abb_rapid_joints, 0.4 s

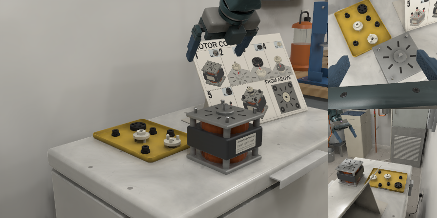R joints -118 9 -76 113 -38 56 -91, 449 219 288, 60 -32 -74, -45 -89 2, 110. Torso joints 492. Camera -85 934 423, 67 -68 -29, -72 -69 -2
MoveAbsJ [-118.4,9.3,-76.3,113.1,-38.4,56.2,-90.8], vmax, fine, tool0;
g_MoveTo 110.0;
Set_torso [492.2];

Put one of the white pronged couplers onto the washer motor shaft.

MoveAbsJ [-84.6,20.5,-61.7,106.1,-5.9,46.9,-124.8], vmax, fine, tool0;
g_MoveTo 96.0;
